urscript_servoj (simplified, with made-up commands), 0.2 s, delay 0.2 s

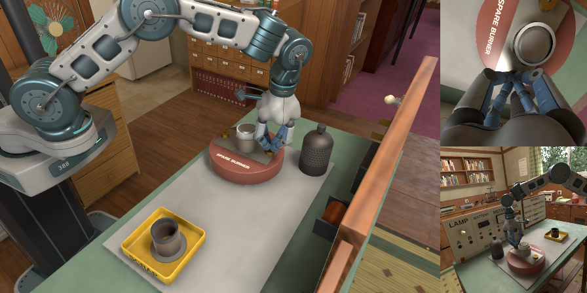R joints -1 -34 49 68 -8 66 -17, 600 300 107, -8 2 -100, 50 87 -3, 7, tips 0 -13 157, 13 0 158, 0 13 158, -13 0 158. Torso joints 590. Camera 767 -296 584, -37 69 -63, 89 46 -3
servoj([-0.0216, -0.5932, 0.8535, 1.1945, -0.1452, 1.1477, -0.3052])
rq_move(245)
set_thumb([0.000, -0.013, 0.157])
set_index([0.013, 0.000, 0.158])
set_middle([0.000, 0.013, 0.158])
set_ring([-0.013, 0.000, 0.158])
set_torso([0.590])

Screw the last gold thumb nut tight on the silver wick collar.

servoj([0.0714, -0.7064, 0.9015, 1.1115, -0.1666, 1.1806, -1.2289])
rq_move(246)
set_index([0.013, 0.000, 0.157])
set_middle([0.000, 0.013, 0.157])
